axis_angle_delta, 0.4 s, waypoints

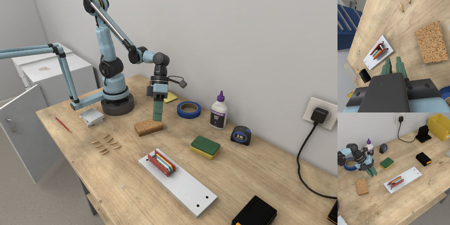R 326 -11 113, 33 -42 -85, -76 41 -50, 16. Camera 856 -410 596, -62 54 -57, 66 75 -2

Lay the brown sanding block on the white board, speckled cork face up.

position: -1.4 0.5 -0.3; rotation: 0.16 0.94 0.31 5.6; gripper: 4.0
